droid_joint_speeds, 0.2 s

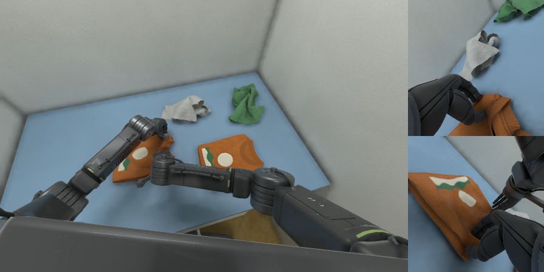R joints 39 -8 -90 74 5 -66 68, 384 199 829, 0 0 -100, 89 45 0, 24, tips 13 21 104, 18 58 105, 3 58 105, -10 58 102, -23 60 91. L joints 17 31 -32 87 19 -53 28, 539 230 828, 0 0 -100, -100 6 0, 25, tips 13 -21 105, 18 -58 105, 3 -58 105, -11 -58 102, -23 -59 92. Torso joints 838. Base. Head 6 57. Camera 123 9 1495, 54 5 -84, 10 -100 0

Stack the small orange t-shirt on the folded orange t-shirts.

[-0.04, 0.02, -0.02, 0.06, -0.05, -0.04, 0.03, 0.69, 0.000, 0.000, 0.000, 0.000, 0.000, 0.000, 0.000, 0.000, 0.000, 0.000, 0.000, 0.000, 0.000, 0.000, 0.000, 0.07, -0.03, -0.01, -0.12, 0.04, 0.04, -0.06, 0.69, 0.000, 0.000, 0.000, 0.000, 0.000, 0.000, 0.000, 0.000, 0.000, 0.000, 0.000, 0.000, 0.000, 0.000, 0.000, 0.000, 0.000, 0.000, 0.00, 0.00, 0.00]
